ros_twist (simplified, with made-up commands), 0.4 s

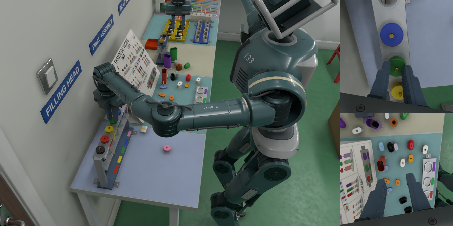R 420 -420 317, -1 -1 -100, -99 -17 1, 32. L 592 135 205, 0 0 -100, -94 35 0, 20. Base. Camera 244 899 991, 12 -72 -69, -99 -16 0

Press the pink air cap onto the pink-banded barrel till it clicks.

right_twist: {linear: {x: 0.000, y: 0.000, z: 0.000}, angular: {x: 0.00, y: 0.00, z: 0.00}}
right_gripper: {position: 0.032}
left_twist: {linear: {x: -0.021, y: -0.004, z: 0.035}, angular: {x: 0.00, y: 0.00, z: 0.00}}
left_gripper: {position: 0.020}
cmd_vel: {linear: {x: 0.000, y: 0.000}, angular: {z: 0.000}}
